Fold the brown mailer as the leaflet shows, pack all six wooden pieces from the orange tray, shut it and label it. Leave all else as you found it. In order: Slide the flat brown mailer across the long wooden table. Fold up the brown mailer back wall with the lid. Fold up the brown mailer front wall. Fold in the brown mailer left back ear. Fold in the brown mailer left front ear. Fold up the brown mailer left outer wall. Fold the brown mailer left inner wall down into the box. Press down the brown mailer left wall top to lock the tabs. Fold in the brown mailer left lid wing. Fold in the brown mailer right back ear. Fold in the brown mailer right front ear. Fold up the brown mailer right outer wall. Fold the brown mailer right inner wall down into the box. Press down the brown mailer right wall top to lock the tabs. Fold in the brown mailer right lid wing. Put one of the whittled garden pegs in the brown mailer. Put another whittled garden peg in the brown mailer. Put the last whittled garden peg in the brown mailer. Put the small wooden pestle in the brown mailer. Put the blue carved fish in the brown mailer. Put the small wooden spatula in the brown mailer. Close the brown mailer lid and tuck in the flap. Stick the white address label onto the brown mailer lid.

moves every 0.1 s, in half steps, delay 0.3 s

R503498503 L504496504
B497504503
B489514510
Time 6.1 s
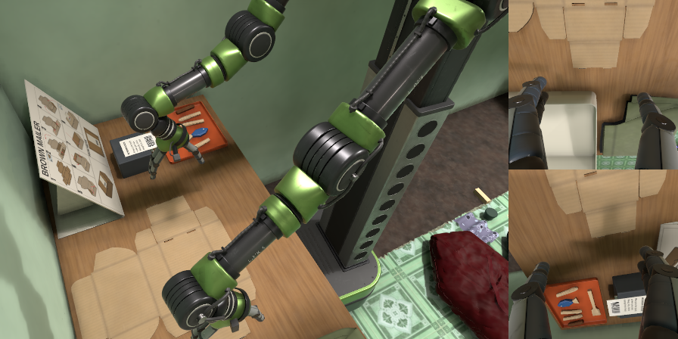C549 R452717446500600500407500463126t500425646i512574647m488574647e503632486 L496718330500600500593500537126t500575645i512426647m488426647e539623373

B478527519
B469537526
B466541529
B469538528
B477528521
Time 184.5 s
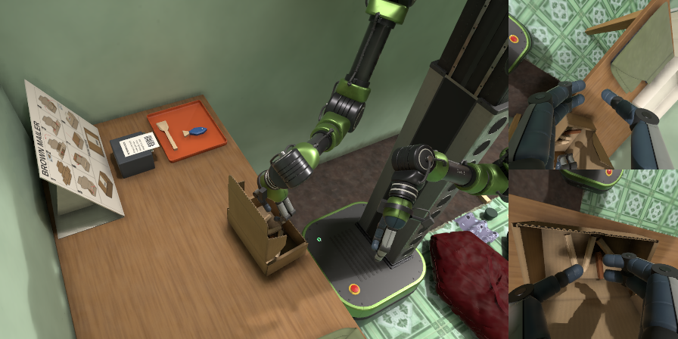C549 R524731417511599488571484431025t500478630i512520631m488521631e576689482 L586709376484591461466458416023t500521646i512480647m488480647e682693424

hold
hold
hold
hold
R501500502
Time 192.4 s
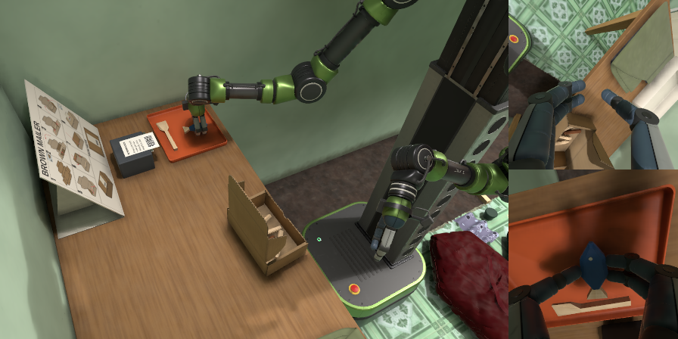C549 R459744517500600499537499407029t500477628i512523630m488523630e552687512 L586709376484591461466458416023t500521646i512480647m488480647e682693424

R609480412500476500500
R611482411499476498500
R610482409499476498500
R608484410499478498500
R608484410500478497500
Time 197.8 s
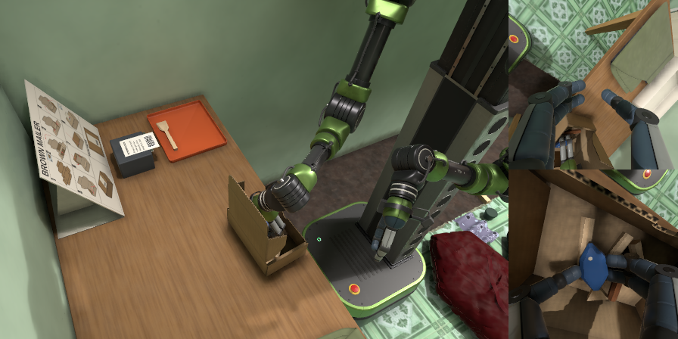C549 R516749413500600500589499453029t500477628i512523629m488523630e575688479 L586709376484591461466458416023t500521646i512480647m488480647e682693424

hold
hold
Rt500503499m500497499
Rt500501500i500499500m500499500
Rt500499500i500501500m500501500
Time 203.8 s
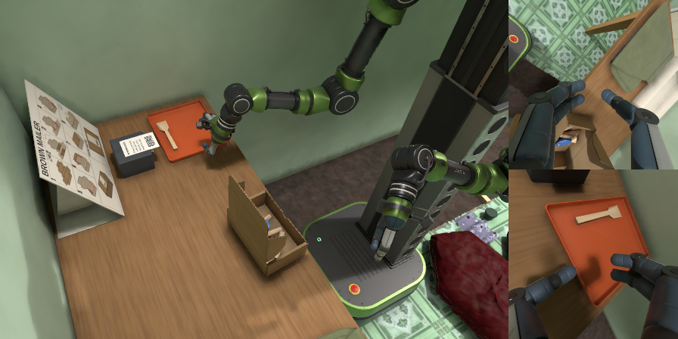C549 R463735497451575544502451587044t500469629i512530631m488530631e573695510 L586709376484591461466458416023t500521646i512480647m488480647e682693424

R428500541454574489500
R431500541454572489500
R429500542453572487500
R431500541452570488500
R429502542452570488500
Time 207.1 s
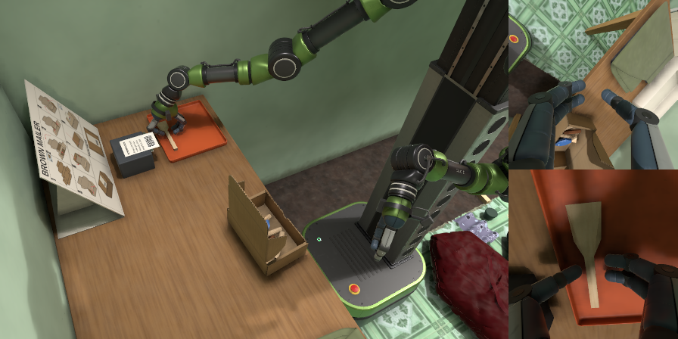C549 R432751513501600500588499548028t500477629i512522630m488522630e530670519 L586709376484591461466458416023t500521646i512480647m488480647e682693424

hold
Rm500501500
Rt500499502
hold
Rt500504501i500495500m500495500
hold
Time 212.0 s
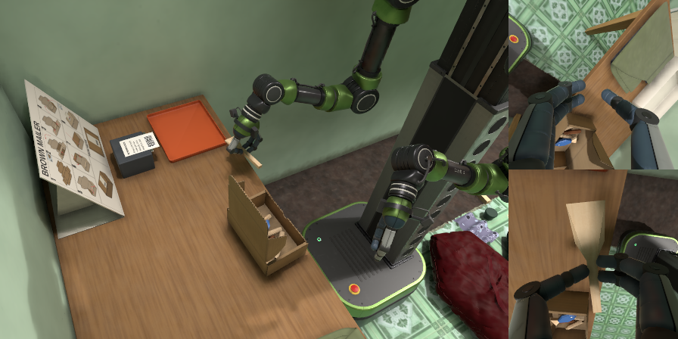C549 R506730472494600497575506566008t500487628i512512630m488512630e599699517 L586709376484591461466458416023t500521646i512480647m488480647e682693424

R570500389495474506500
R545502372492470506500
R528504363489470506500
R521504360487470502500
R517504358487470502500
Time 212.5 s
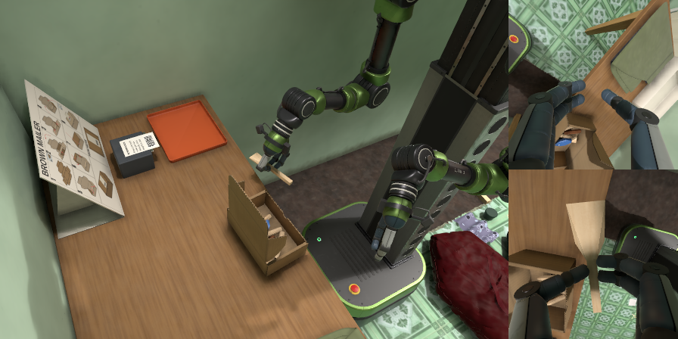C549 R524730452491599494565510576008t500487628i512512630m488512630e604698522 L586709376484591461466458416023t500521646i512480647m488480647e682693424

R516504359487470502500
R515504365488470504500
R510502403491478502500
R507500445
R501498482
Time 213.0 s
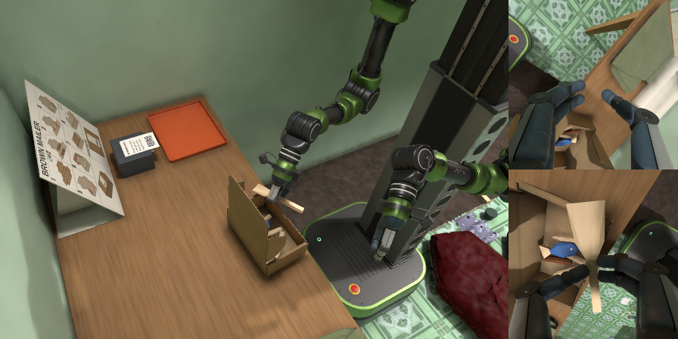C549 R527731423491598485547518586008t500487628i512512630m488512630e594698512 L586709376484591461466458416023t500521646i512480647m488480647e682693424

hold
R498498501498500501500
R498498501498500501500
hold
hold
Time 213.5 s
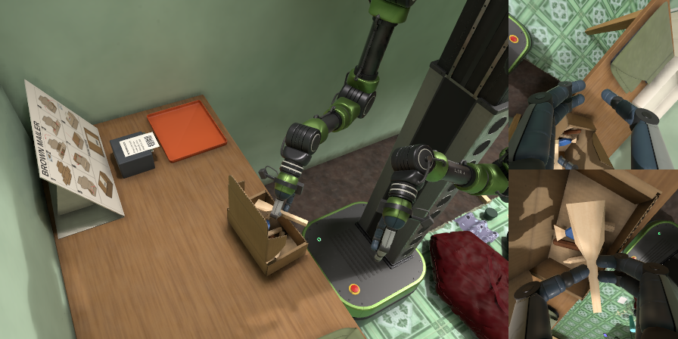C549 R528731416492598482542520588008t500487628i512512630m488512630e591698509 L586709376484591461466458416023t500521646i512480647m488480647e682693424

hold
hold
R501498504
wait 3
R479496488
R458496474501500502500
R447504465
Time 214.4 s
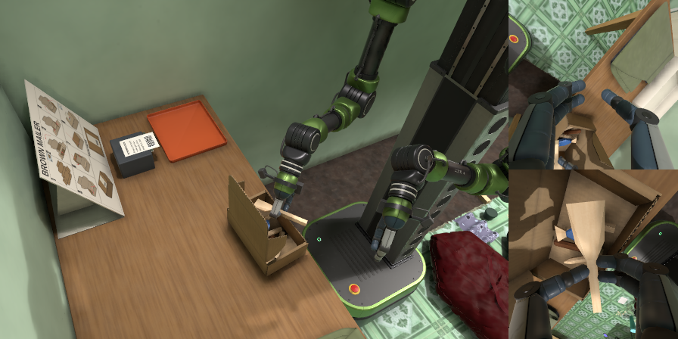C549 R528731416492598482542520588008t500487628i512512630m488512630e592698509 L586709376484591461466458416023t500521646i512480647m488480647e682693424

R449518465
R466538478
R483552490
R496556498
R501548502
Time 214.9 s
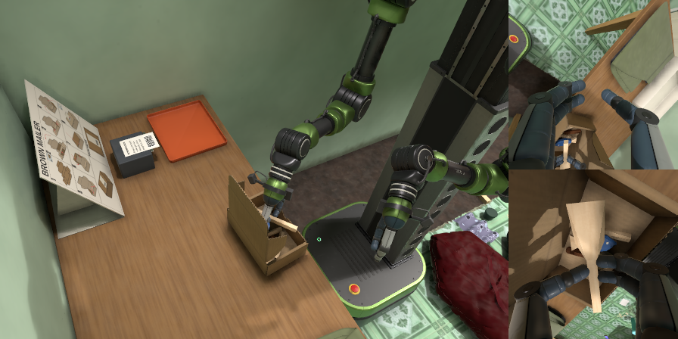C549 R519733411491598482542520588008t500487628i512512630m488512630e585697502 L586709376484591461466458416023t500521646i512480647m488480647e682693424

R501530502
hold
hold
R501500502
hold
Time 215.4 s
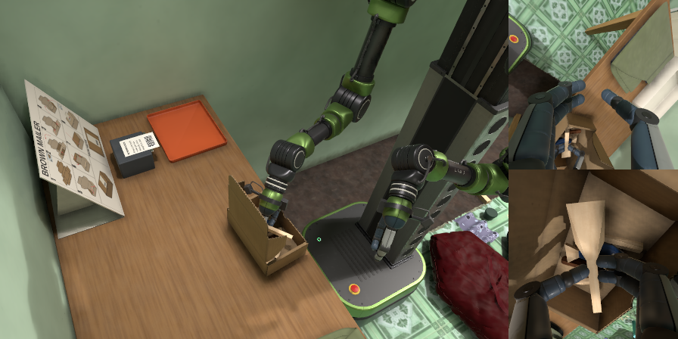C549 R518742410491598482542520588008t500487628i512512630m488512630e586697502 L586709376484591461466458416023t500521646i512480647m488480647e682693424

hold
R501500502
R501504502
R501508502
R501508502
R503508500
R503510500
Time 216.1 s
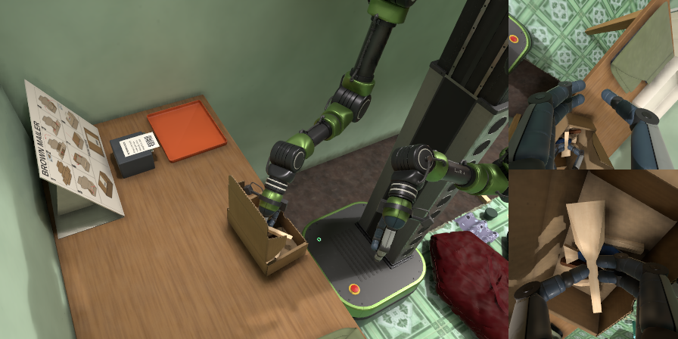C549 R518743410491598482542520588008t500487628i512512630m488512630e586697502 L586709376484591461466458416023t500521646i512480647m488480647e682693424

hold
R501506502
hold
hold
hold
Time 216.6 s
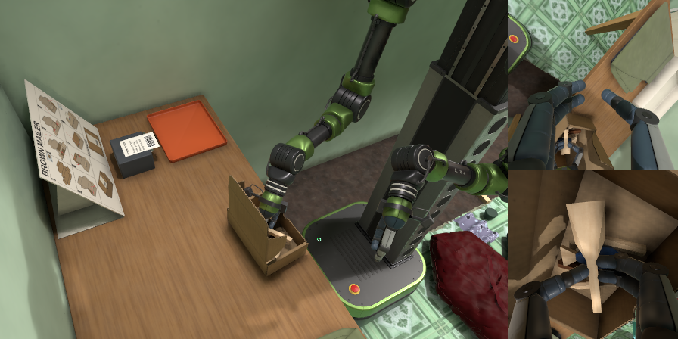C549 R518745410491598482542520588008t500487628i512512630m488512630e586697502 L586709376484591461466458416023t500521646i512480647m488480647e682693424

Rt500502499i500498499m500498499
Rt500501500i500500501m500499500
Rt500498500i500502500m500502500
Rt500497500i500503500m500503500
Rt500496500i500505500m500504500
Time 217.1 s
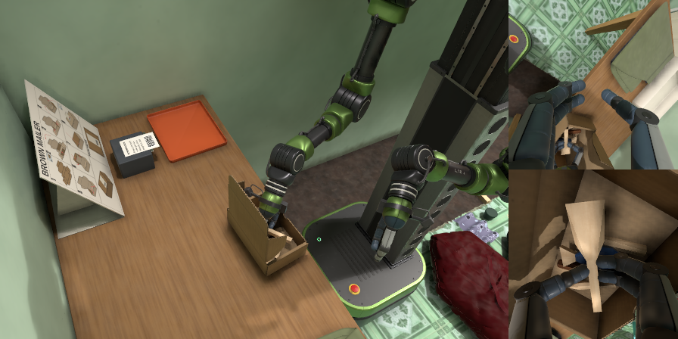C549 R518745410491598482542520588009t500486628i512512630m488512630e586697502 L586709376484591461466458416023t500521646i512480647m488480647e682693424

Rm500504500
Ri500505501m500504500
Rm500503500
hold
Ri500500501
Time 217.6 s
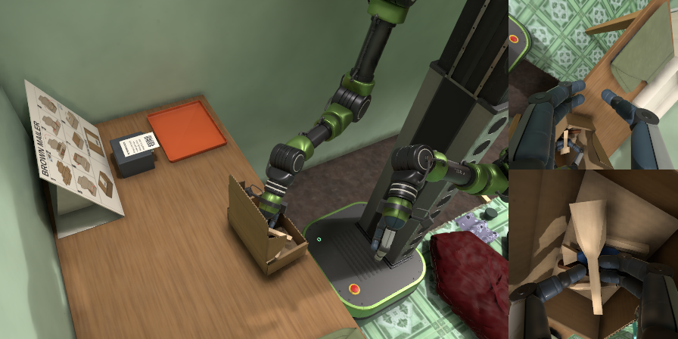C549 R518745410491598482542520588018t500482629i512516630m488516630e586697502 L586709376484591461466458416023t500521646i512480647m488480647e682693424

Ri500499500
hold
R501492502
R501480502
R502456503
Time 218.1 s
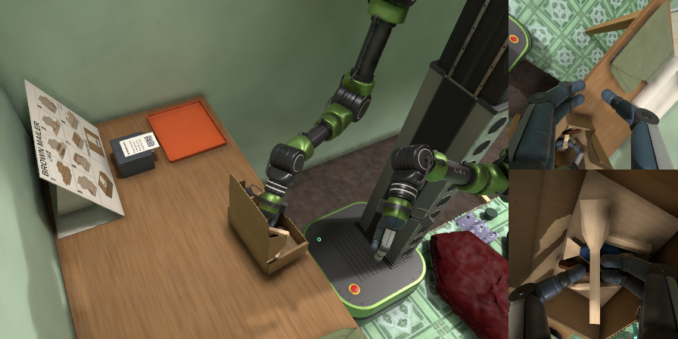C549 R518745410491598482542520588019t500481629i512517630m488518630e586697502 L586709376484591461466458416023t500521646i512480647m488480647e682693424

R508426507i500501500
R523418521501496502500t500499500
R542434544506492505500i500502500
R546462563512484513500
R531482569518476521500m500501500
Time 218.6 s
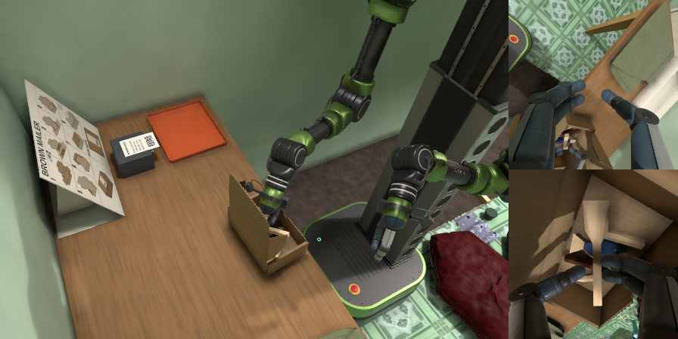C549 R519736411491598482542520589020t500481629i512518630m488518630e586697503 L586709376484591461466458416023t500521646i512480647m488480647e682693424

R510492567522470526500t500499501
R497496564525466527500
R492498563525466527500
R491496562526466528500
R492498563526466528500
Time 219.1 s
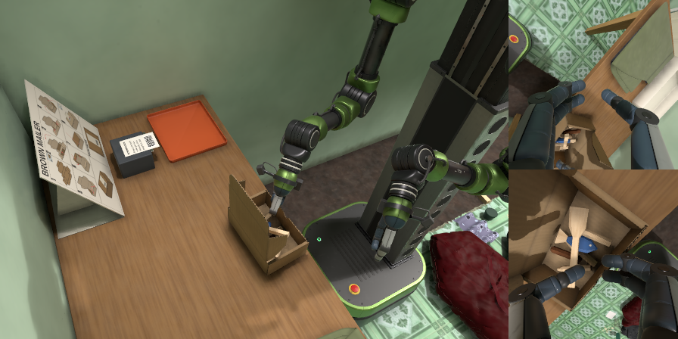C549 R524731424480598491525514596022t500480629i512519630m488519630e593698511 L586709376484591461466458416023t500521646i512480647m488480647e682693424

R492496563526464528500
R493498565523464528500
R492498563522462526500
R492498563521462525500
R492498563521462525500
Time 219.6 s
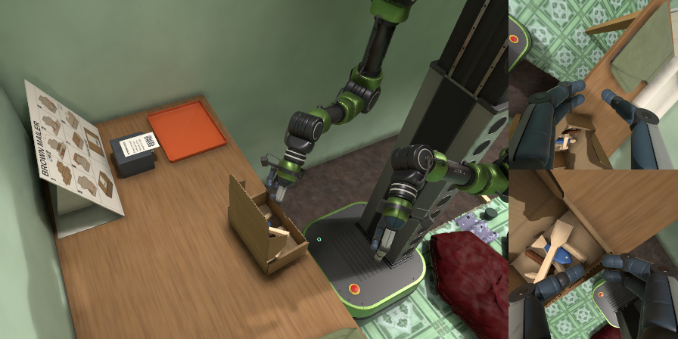C549 R522730436462593501499499600022t500480630i512519630m488519630e598699517 L586709376484591461466458416023t500521646i512480647m488480647e682693424

R490498564521460525500
R493498565522460523500
R491498566522460523500
R491498566521460525500
R493498555517468520500
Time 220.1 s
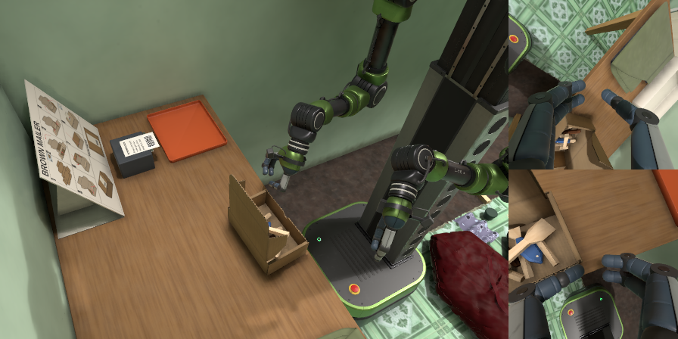C549 R520730449446584501474482595022t500480630i512519630m488519630e605698524 L586709376484591461466458416023t500521646i512480647m488480647e682693424

R496498535511480514500
hold
hold
hold
hold
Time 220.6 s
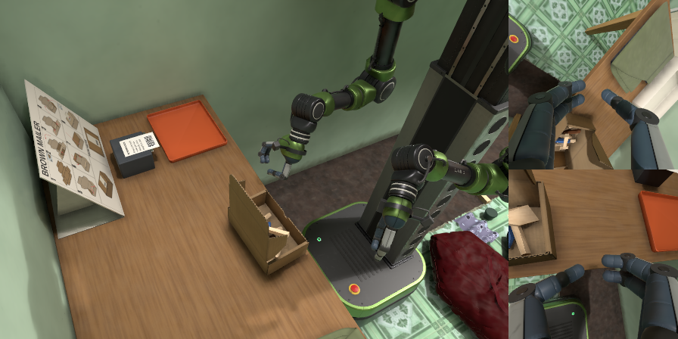C549 R518730459436577498459468585022t500480630i512519630m488519630e612697529 L586709376484591461466458416023t500521646i512480647m488480647e682693424

Rt500498502i500502503m500502503
Rt500486511i500513511m500513511
Rt500466517i500533517m500533517
Rt500454514i500542514m500542514
Rt500461505i500537506m500537506
hold
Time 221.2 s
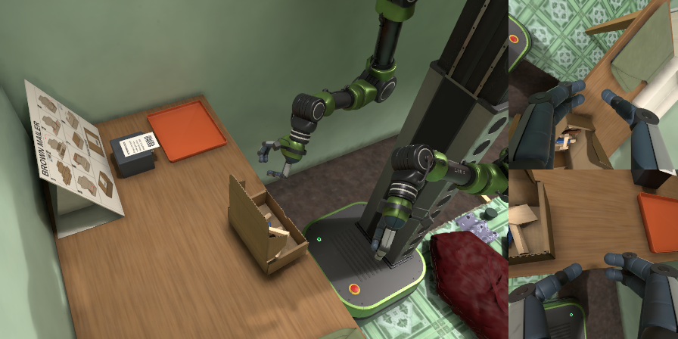C549 R518730459436577498459468585050t500465641i512532642m488533642e612697529 L586709376484591461466458416023t500521646i512480647m488480647e682693424

Rt500490498i500513498m500513498
hold
hold
R496496501506486505500t500509500i500492500m500492500
R492494499511472512500t500512500i500488500m500489500
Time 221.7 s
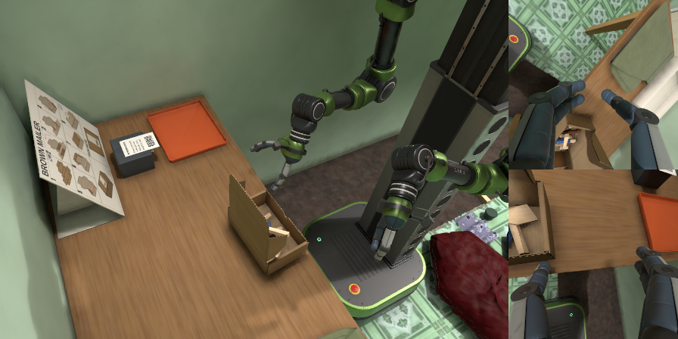C549 R518730459436577498459468585126t500425646i512572647m488572647e612697529 L586709376484591461466458416023t500521646i512480647m488480647e682693424

R487492499515460517500t500511499i500489499m500490499
R487494499514456519500t500510499i500490499m500491499
R486494501515456521500t500511500i500489500m500490500
R486492501515456521500t500512500i500488500m500489500
R484492499515456521500t500512500i500488500m500488500
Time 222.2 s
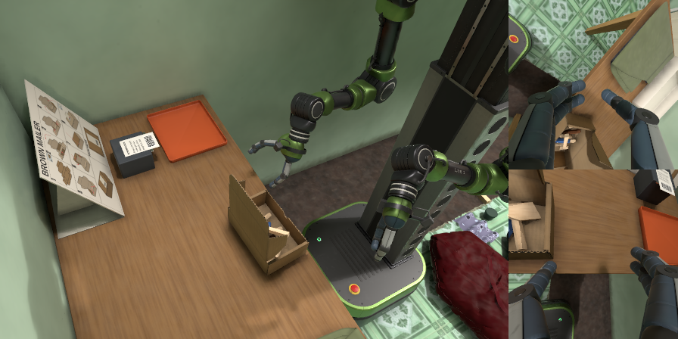C549 R516729458432572492447459574104t500438645i512559647m488560647e612697528 L586709376484591461466458416023t500521646i512480647m488480647e682693424

R484492499514454519500t500512500i500488500m500489500
R483492500513454518500t500512500i500488500m500489500
R484492502513454518500t500512500i500488500m500488500
R484492502510454517500t500512500i500488500m500488500
R486492501510454517500t500512500i500488500m500488500
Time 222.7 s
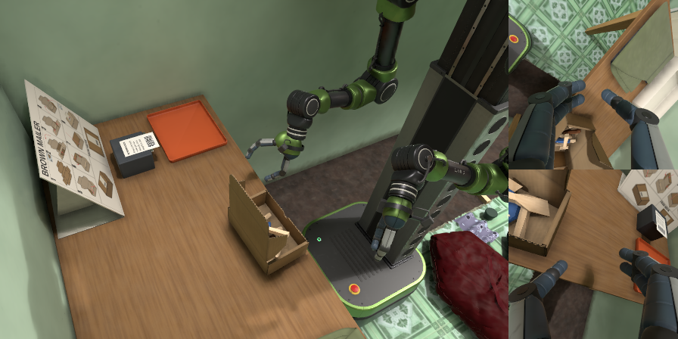C549 R513727458427564476434444550069t500457646i512541647m488544647e613697527 L586709376484591461466458416023t500521646i512480647m488480647e682693424

R484490499509454516500t500512500i500488500m500488500
R483490500510452517500t500512500i500488500m500488500
R481490501509452516500t500512500i500488500m500487500
R483492500507452517500t500502500i500499500m500495500
R483492500506452515500t500505499i500496499m500496499
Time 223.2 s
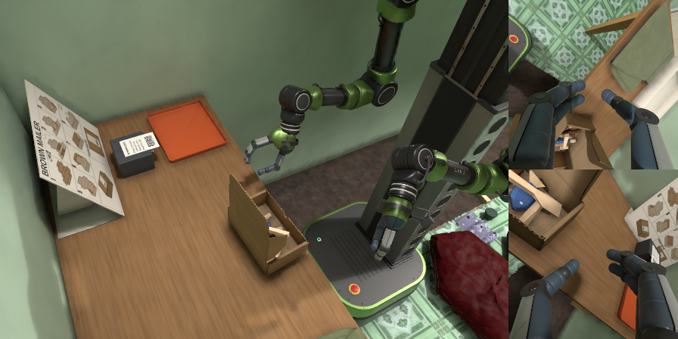C549 R510725457431558457430433523033t500475646i512524647m488526647e611697524 L586709376484591461466458416023t500521646i512480647m488480647e682693424

R483492500505452516500t500504500i500496500m500496500
R481490501503452515500t500503499i500497499m500498499
R481492501503452515500t500505498i500496499m500495499
R483490500502452513500t500501500i500499500m500499500
R483490500502452513500t500503500i500498500m500497500
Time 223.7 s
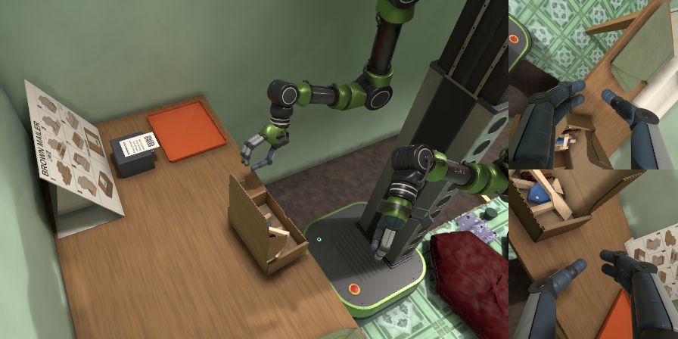C549 R506724457442553438435425496017t500483645i512517646m488518647e606698520 L586709376484591461466458416023t500521646i512480647m488480647e682693424

R481490501501452514500t500505499i500496499m500496499
R480490500501450514500t500499500i500499500m500499500
R480490500499450516500t500498501
R482492499498450514500m500501501
R483492500497452512500i500501501
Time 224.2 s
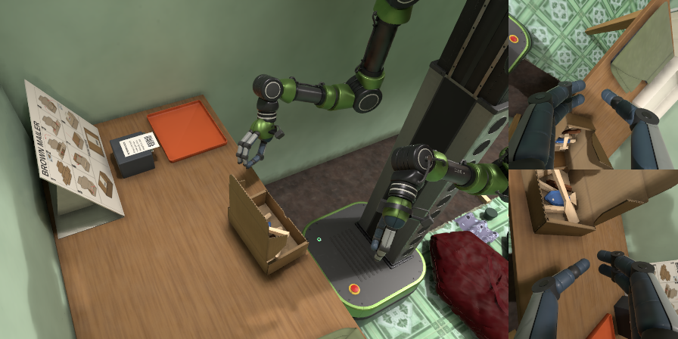C549 R502722457462549422447419475009t500487644i512513645m488514646e596699517 L586709376484591461466458416023t500521646i512480647m488480647e682693424

R483492500497452512500
R480490500495452514500
R482490499495450514500
R480490500492452513500
R482490499492452513500
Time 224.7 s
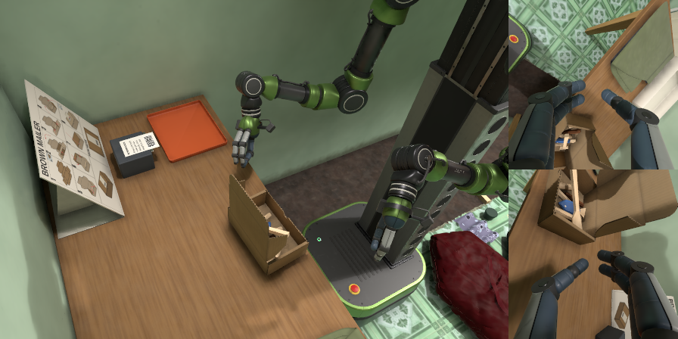C549 R499720456486545412467414461013t500484645i512515647m488515647e584698514 L586709376484591461466458416023t500521646i512480647m488480647e682693424

R482490499492452513500
R480490497491452514500
R480490497490452513500
R480492497488452514500
R480490497487452512500
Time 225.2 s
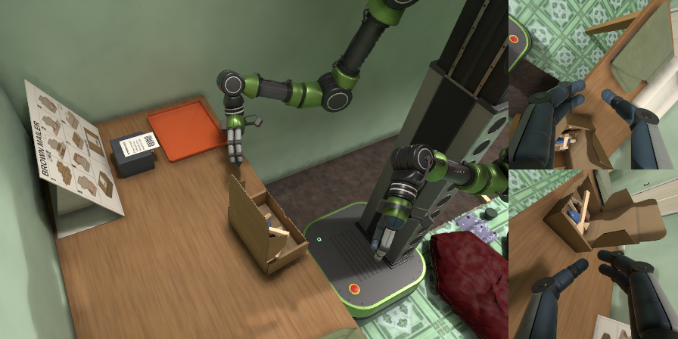C549 R495719456513540409489410458013t500484645i512515647m488515647e570694512 L586709376484591461466458416023t500521646i512480647m488480647e682693424

R482490496488452514500
R482490496488454514500
R483492497490456513500
R489494498492468509500
hold
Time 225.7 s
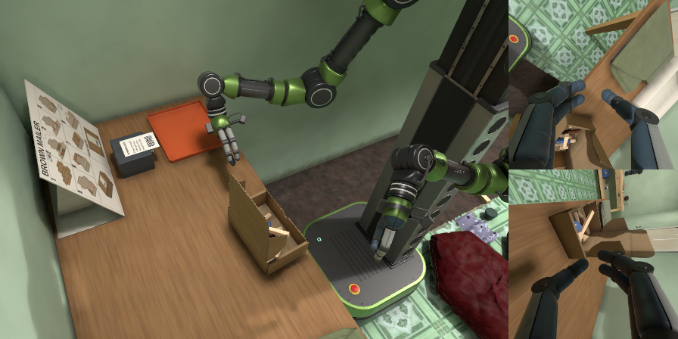C549 R492717455540535415510406467013t500484645i512515647m488515647e556689510 L586709376484591461466458416023t500521646i512480647m488480647e682693424

hold
hold
hold
hold
hold
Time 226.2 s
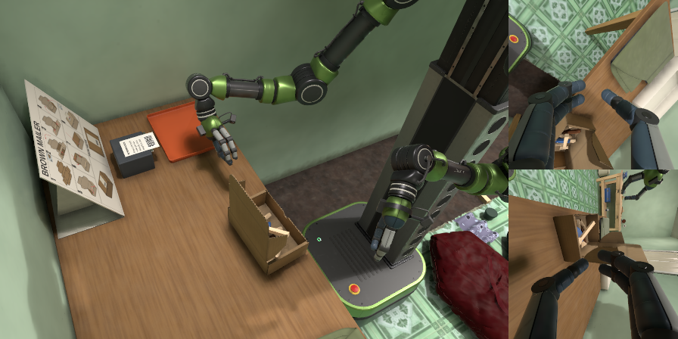C549 R490716455551533420518406472013t500484645i512515647m488515647e551686509 L586709376484591461466458416023t500521646i512480647m488480647e682693424

hold
R502498499
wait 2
R506506495 L466480515498512501500
R510512490 L430462529497522502500
R512518486 L398446540495532504500
R512520486 L388440543495534504500
R512520486 L386438544496536505500
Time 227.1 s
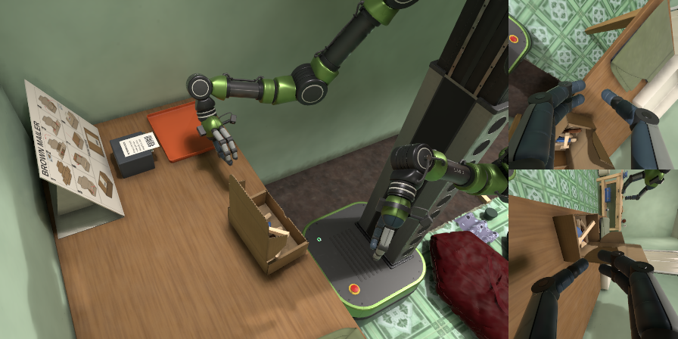C549 R491717454550533420518406472013t500484645i512515647m488515647e551686509 L582707378482590461462457418023t500521646i512480647m488480647e679694423

R514520485 L387438546496536505500
R514520485 L387438546496536505500
R514520485 L387438546495536506500
R514520485 L386438544495536506500
R514520485 L386440544496536505500
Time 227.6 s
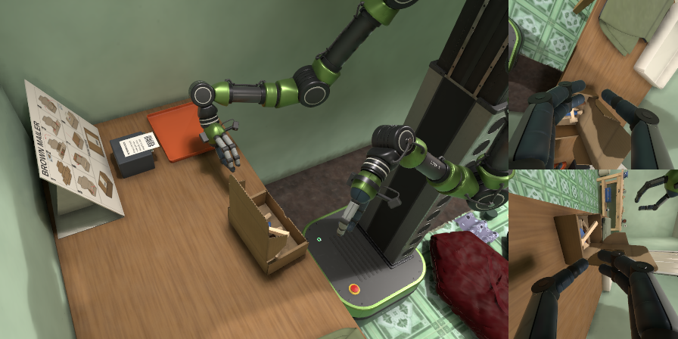C549 R493721451550533420518406472013t500484645i512515647m488515647e553687508 L559695387471589464445454431023t500521646i512480647m488480647e659698419

R514520485 L386440544496536505500
R514520485 L385444543496534505500
R514520485 L380456539496526505500
R514518485 L375470535498518504500
R514518485 L371484531
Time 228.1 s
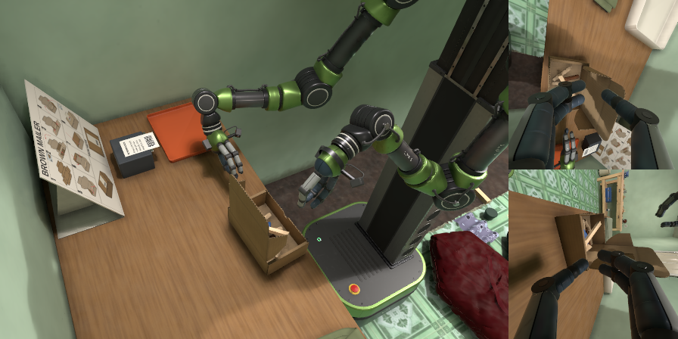C549 R495726448550533420518406472013t500484645i512515647m488515647e555688507 L535683396460586470431450448023t500521646i512480647m488480647e636698420

R512518486 L375492525
R510514490 L409496518
hold
hold
R504498499500498500500
